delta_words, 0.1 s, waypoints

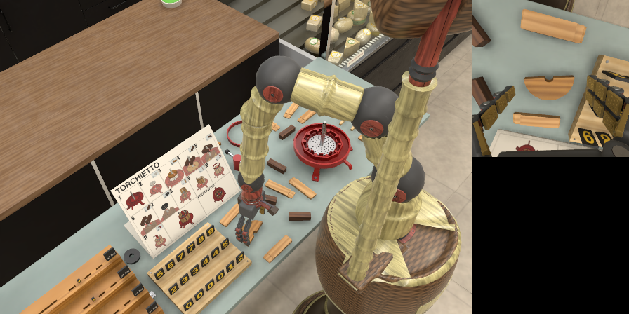R -13 1357 827, 0 100 0, -50 0 -87, 124. Base. Camera 1415, -4 76 65, 100 5 0

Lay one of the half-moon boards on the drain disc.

R right 1 down 21 away 2 tipaway 0 close 1 B500500500
